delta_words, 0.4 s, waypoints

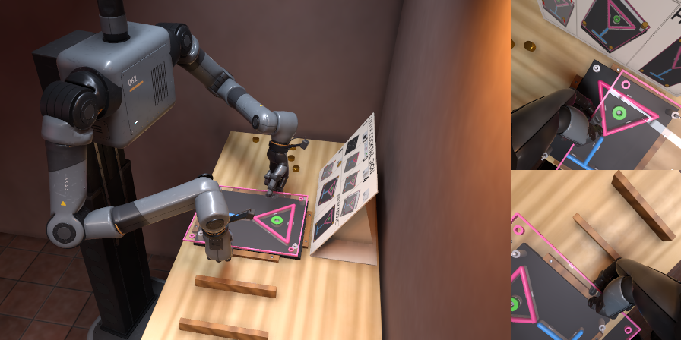R -67 919 922, 7 56 82, -5 83 -56, 1, tips 17 40 123, 24 57 124, 6 57 124, -14 43 57. L 57 915 1129, -42 57 -71, -28 -82 -49, 2, tips 17 -43 122, 25 -62 123, 6 -61 125, -14 -43 57. Base. Camera 1006, 1 59 81, 100 -1 0

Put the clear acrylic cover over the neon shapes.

R right 11 down 7 away 61 tipnear 1 close 1t502516494i499491497m500490495r500499501 L right 11 down 8 away 61 tipaway 1 tipright 1 close 1t503487495i499505499m500509496r500500500 B500500500
